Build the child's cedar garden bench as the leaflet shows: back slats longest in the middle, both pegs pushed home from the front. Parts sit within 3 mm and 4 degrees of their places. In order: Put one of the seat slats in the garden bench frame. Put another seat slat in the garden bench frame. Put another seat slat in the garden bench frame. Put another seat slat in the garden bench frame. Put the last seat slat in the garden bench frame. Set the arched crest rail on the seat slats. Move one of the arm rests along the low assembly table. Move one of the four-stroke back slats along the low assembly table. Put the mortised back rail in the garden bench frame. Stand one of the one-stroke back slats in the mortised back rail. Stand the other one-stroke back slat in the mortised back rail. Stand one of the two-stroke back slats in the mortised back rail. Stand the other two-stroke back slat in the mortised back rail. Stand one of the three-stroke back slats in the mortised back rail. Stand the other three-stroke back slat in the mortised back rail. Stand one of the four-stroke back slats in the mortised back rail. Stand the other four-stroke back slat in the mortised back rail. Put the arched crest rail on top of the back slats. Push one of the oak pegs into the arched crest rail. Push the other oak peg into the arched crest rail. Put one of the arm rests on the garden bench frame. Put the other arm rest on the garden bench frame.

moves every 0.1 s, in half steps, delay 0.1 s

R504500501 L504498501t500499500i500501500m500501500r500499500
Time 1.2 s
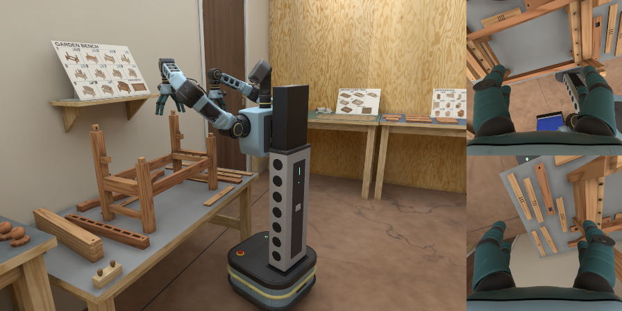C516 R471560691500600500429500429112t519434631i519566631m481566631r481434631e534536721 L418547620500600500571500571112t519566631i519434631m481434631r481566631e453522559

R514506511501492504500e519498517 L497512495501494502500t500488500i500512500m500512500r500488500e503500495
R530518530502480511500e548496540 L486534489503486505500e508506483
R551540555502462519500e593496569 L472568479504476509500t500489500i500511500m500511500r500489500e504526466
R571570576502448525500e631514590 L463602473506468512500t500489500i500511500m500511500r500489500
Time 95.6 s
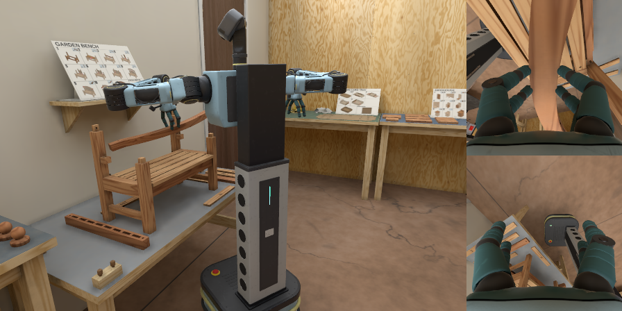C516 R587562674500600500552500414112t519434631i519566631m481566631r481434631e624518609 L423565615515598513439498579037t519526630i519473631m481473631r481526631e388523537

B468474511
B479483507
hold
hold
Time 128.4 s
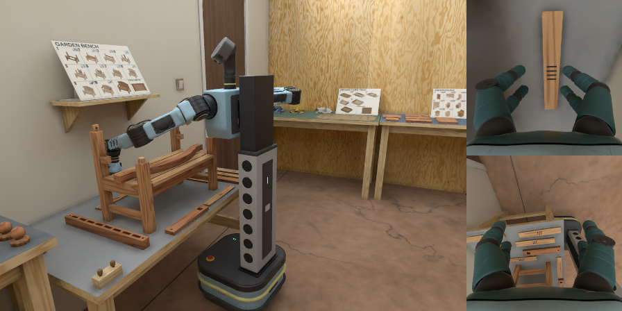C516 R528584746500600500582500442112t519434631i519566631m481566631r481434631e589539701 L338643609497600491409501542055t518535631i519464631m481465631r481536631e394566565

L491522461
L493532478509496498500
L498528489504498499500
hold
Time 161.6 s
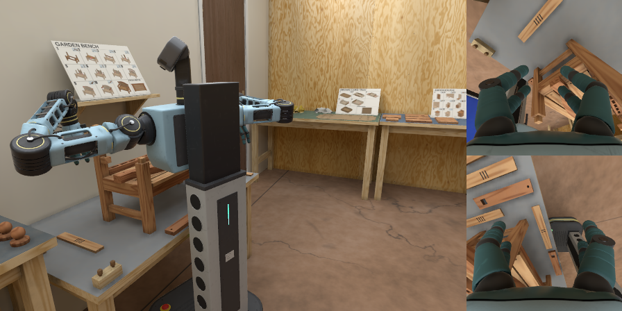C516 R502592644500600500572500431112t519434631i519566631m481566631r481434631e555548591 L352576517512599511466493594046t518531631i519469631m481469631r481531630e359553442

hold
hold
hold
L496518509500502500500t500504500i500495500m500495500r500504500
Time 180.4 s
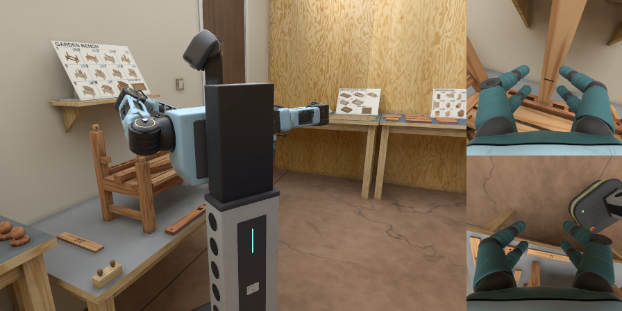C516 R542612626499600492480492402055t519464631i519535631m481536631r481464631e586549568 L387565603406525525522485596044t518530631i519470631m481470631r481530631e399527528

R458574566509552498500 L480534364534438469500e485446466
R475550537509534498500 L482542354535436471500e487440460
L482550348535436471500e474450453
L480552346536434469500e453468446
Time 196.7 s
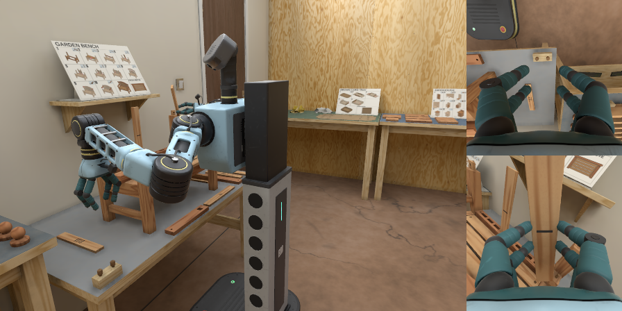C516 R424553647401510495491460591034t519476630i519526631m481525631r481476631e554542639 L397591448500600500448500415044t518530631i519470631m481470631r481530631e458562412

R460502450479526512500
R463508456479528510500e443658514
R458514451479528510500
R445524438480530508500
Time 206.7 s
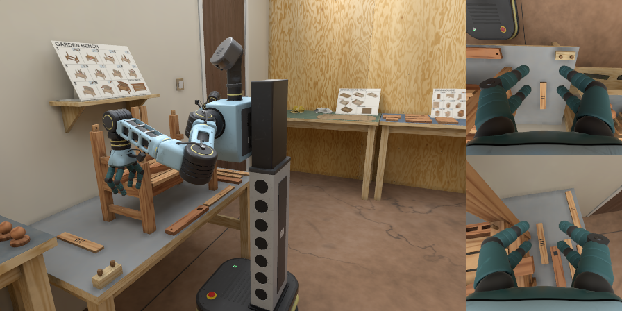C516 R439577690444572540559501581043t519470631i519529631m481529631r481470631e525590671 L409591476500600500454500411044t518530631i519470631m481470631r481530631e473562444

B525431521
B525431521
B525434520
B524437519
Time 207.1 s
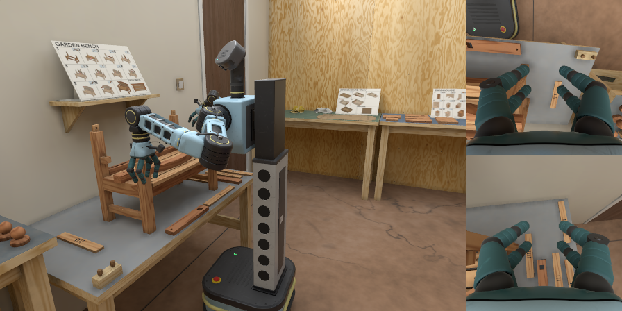C516 R435577716442573537554501584043t519470631i519529631m481529631r481470631e522590702 L417591500500600500460500408044t518530631i519470631m481470631r481530631e483562472

B521441518
B519447517
B517454514
B514461511
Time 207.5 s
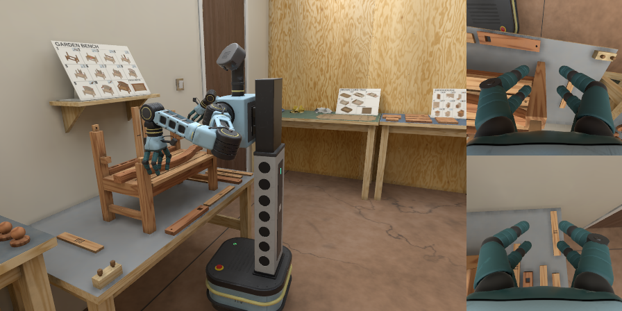C516 R430577738440573533550501587043t519470631i519529631m481529631r481470631e517590728 L423591522500600500465500406044t518530631i519470631m481470631r481530631e491562497

B510469509
B507479507
B504489504
hold
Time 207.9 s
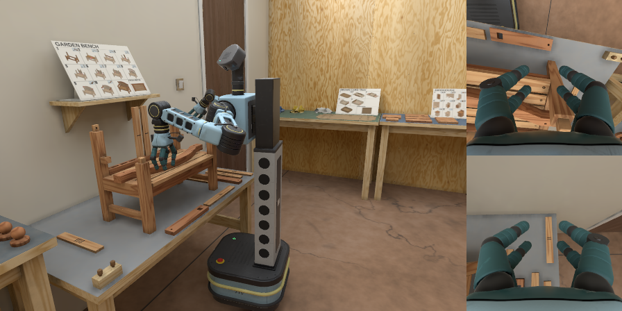C516 R427577750439573532547502588043t519470631i519529631m481529631r481470631e514590742 L426590534500600500467500406044t518530631i519470631m481470631r481530631e494562510

hold
hold
hold
hold
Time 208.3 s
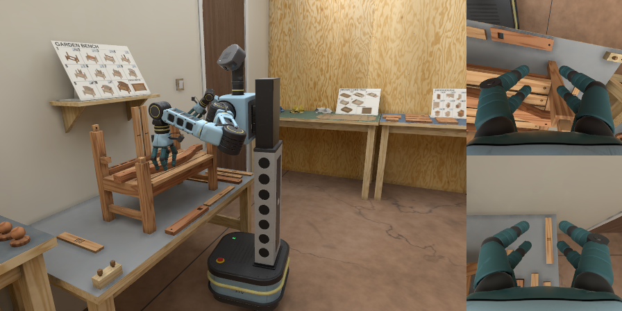C516 R426577749439572532547501588043t519470631i519529631m481529631r481470631e514590743 L426591533500600500467500405044t518530631i519470631m481470631r481530631e494562511

hold
hold
hold
R500520502496500493500t500494500i500506500m500506500r500494500
R495544505491498484500
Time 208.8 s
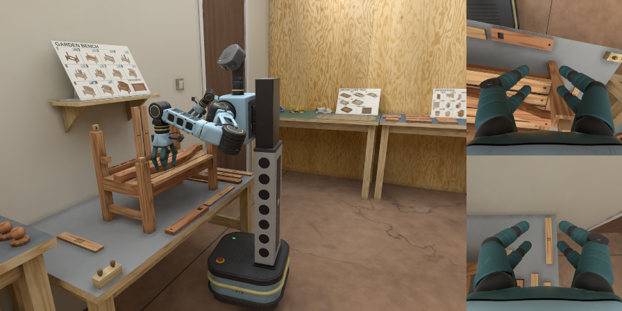C516 R426577750439573532547501588043t519470631i519529631m481529631r481470631e514590743 L426591533500600500467500405044t518530631i519470631m481470631r481530631e494562511

R489578510484496472500
R486604515478496460500
R483630519474496451500
R480648522471496446500
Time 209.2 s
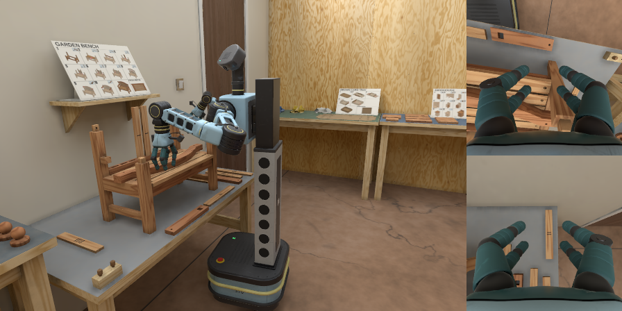C516 R425587751448581526546501589054t519465631i519535631m481535631r481465631e513590742 L426591533500600500467500405044t518530631i519470631m481470631r481530631e494562511

R480660524472496444500
R480666526472498444500
R481666530475498449500
R484664533480500454500
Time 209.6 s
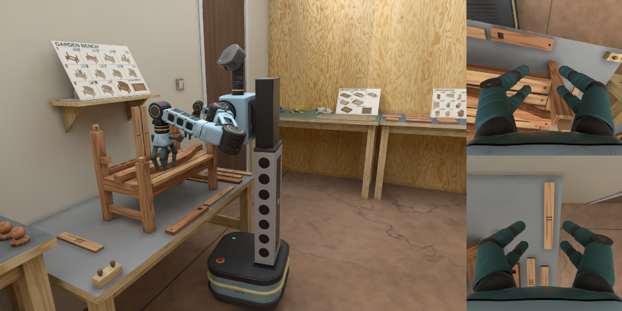C516 R422611754474596511545502589054t519464631i519535631m481535631r481464631e505591740 L426591534500600500467500405044t518530631i519470631m481470631r481530631e494562511

R487654530486502464500
R492640527492502473500
R496616518496502483500
R497592512
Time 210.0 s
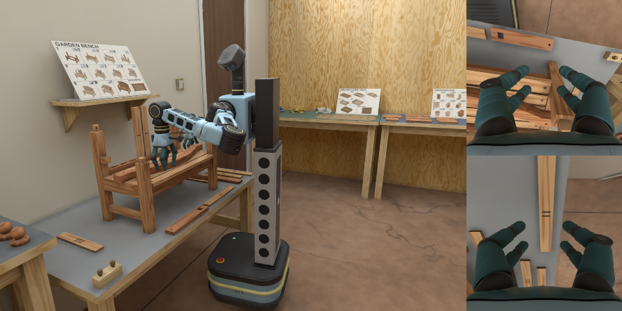C516 R420635759496600501546501589054t519464631i519535631m481535631r481464631e494591736 L426591534500600500467500405044t518530631i519470631m481470631r481530631e495562511

R501558504
R501530502
hold
R500502500500500500500
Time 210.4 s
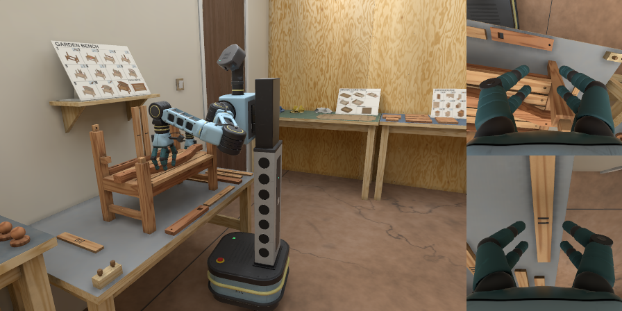C516 R419647760500600500546500589054t519464631i519535631m481535631r481464631e491592734 L426591534500600500467500405044t518530631i519470631m481470631r481530631e495562511

R500500500
hold
hold
R502524499
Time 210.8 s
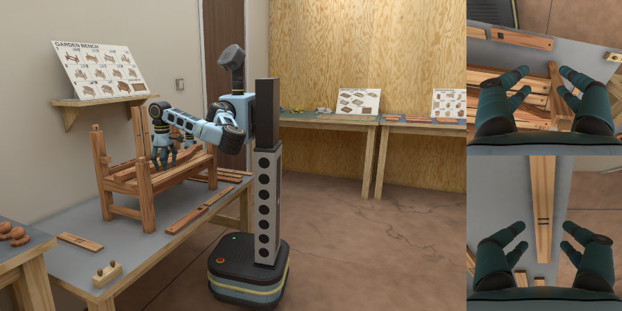C516 R419647760500600500546500589054t519464631i519535631m481535631r481464631e491592734 L426591533500600500467500405044t518530631i519470631m481470631r481530631e495562511

R503546497
R503562497
R503562497
R502554499
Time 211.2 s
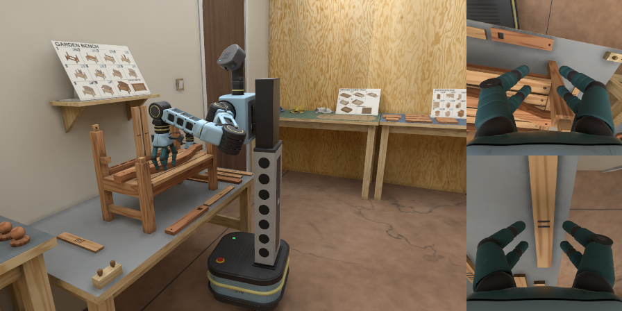C516 R419651760501600500546500589054t519464631i519535631m481535631r481464631e490593733 L426591533500600500467500405044t518530631i519470631m481470631r481530631e495562511

R502546499
R502530500
hold
hold
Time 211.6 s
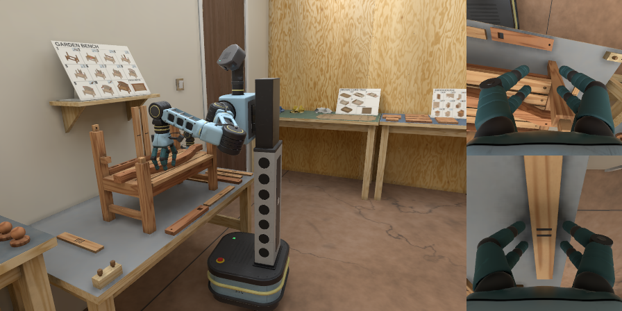C516 R419660760501600500546500589054t519464631i519535631m481535631r481464631e489593731 L426591533500600500467500405044t518530631i519470631m481470631r481530631e495562511

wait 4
R500500498
hold
hold
Rt500512500i500488500m500488500r500512500
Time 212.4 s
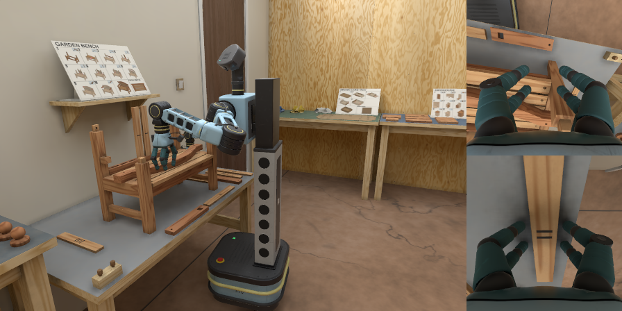C516 R419661759500600500546500589054t519464631i519535631m481535631r481465631e489594730 L426591533500600500467500405044t518530631i519470631m481470631r481530631e495562511

hold
Rt500512500i500488500m500488500r500512500
Rt500504500i500496500m500496500r500505500
Rt500507498i500489497m500489497r500510497
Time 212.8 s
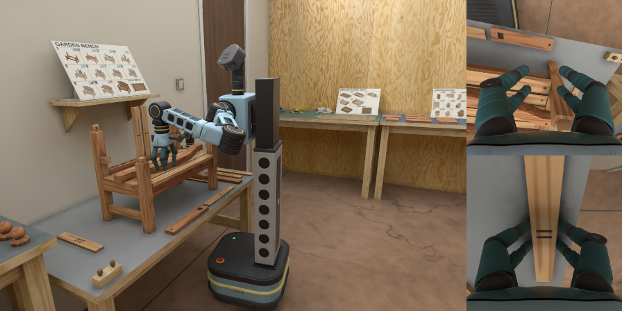C516 R419661759500600500546500589037t519474631i519527631m481526631r481473631e489594730 L426591533500600500467500405044t518530631i519470631m481470631r481530631e495562511

Rt500515495i500477492m500477492r500522492
Rt500520492i500468486m500468486r500530487
Ri500469487m500469487r500529488
R502488499
R502466499
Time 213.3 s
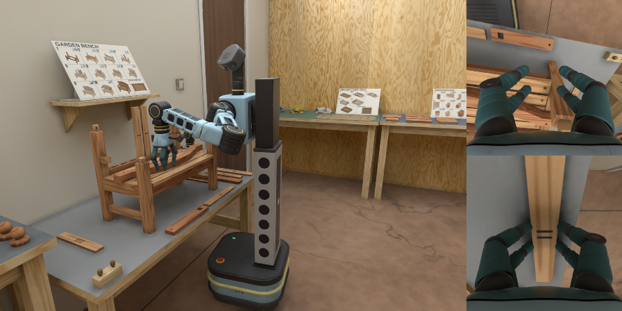C516 R419661759500600500546500589034t519476630i519526631m481525631r481475630e489594730 L426591534500600500467500405044t518530631i519470631m481470631r481530631e494562511

R504438501500500502500t500518494e517490523
R507414506
R515392516502498509500
R524372528503496515500
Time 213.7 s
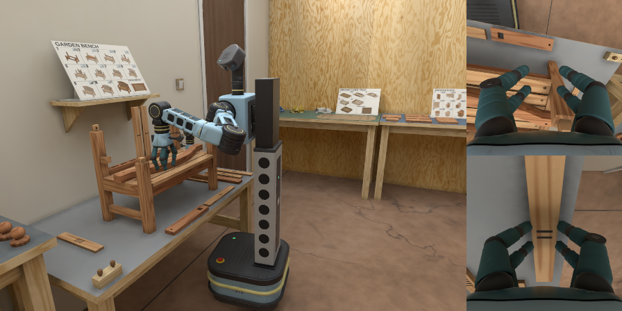C516 R419654759500600500546500589034t519476630i519526631m481525631r481475630e491593733 L426591533500600500467500405044t518530631i519470631m481470631r481530631e495562511

R536358541505494522500
R546348552506494526500
R552344557511494531500
R552342557518494537500
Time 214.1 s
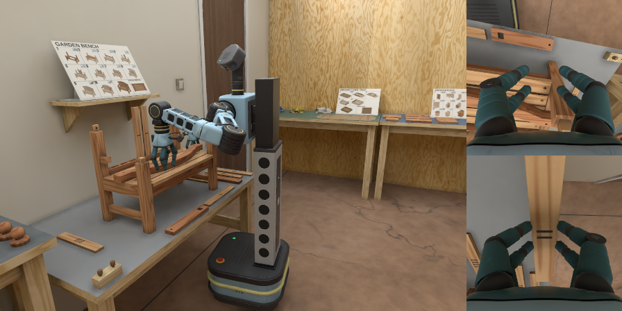C516 R423634765490599503544502590034t519476630i519526631m481525631r481475630e501591739 L426591534500600500467500405044t518530631i519470631m481470631r481530631e495562511

R553340553523496542500
R550340549528496548500
R549338544533498551500
R546338539537500552500
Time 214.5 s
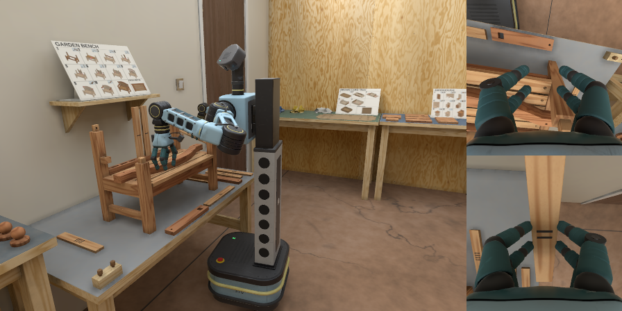C516 R430613772472595511542502591034t519476630i519526631m481525631r481475630e516587745 L426591534500600500467500405044t518530631i519470631m481470631r481530631e495562511

R545342535539502552500
R542352532538502550500
R537370527535502545500
R531390524532502538500
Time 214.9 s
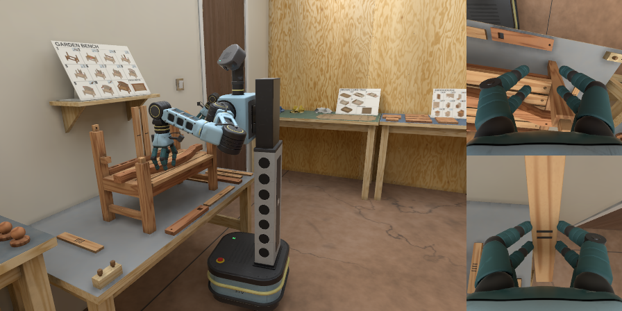C516 R437586779445578530542495591034t519476630i519526631m481525631r481475630e527586745 L426591534500600500467500405044t518530631i519470631m481470631r481530631e494562511

R525420518524502528500
R516450512514502518500
hold
R503490503503502505500
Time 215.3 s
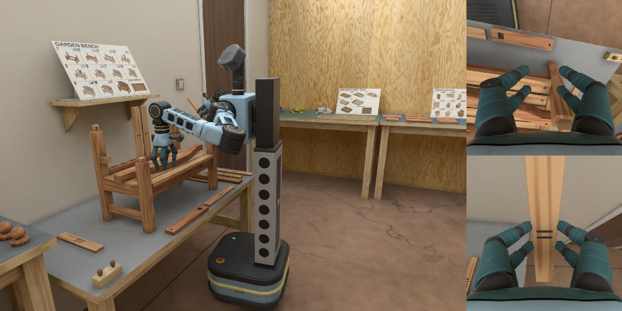C516 R440571782433562540544490589034t519476630i519526631m481525631r481475630e530589742 L426591534500600500467500405044t518530631i519470631m481470631r481530631e494562511

hold
hold
hold
B499502500
